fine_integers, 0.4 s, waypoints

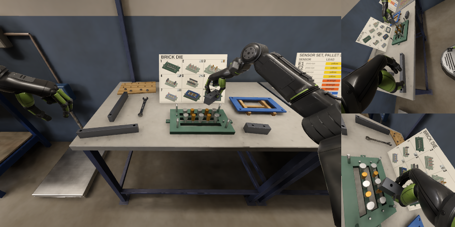R 636 -209 146, 0 -1 -100, 72 70 0, 26, tips 15 27 124, 24 67 125, 5 67 126, -10 43 56, -22 42 51. L 406 362 200, 0 0 -100, -51 86 0, 29, tips 15 -24 124, 23 -69 126, 7 -69 125, -10 -40 66, -21 -39 60. Base. Camera 110 1 441, 78 0 -62, 0 -100 0
63577,-20884,14607,12204,28879,-54,2560,1477,2652,12397,2360,6709,12491,511,6716,12550,-996,4299,5620,-2176,4169,5130,40561,36205,20018,-8228,30302,-25,2945,1453,-2448,12441,2338,-6904,12578,663,-6882,12503,-986,-4006,6594,-2101,-3922,5958,0,0,0

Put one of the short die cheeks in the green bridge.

60732,-9641,14778,5309,30977,50,1093,1830,6359,10707,2160,4780,11812,513,4733,11639,-1019,4249,5574,-2111,4082,5210,40518,36260,20002,-8230,30309,-17,3037,1472,-2448,12456,2334,-6901,12580,667,-6887,12500,-991,-3998,6567,-2157,-3933,5910,-6,-1,1
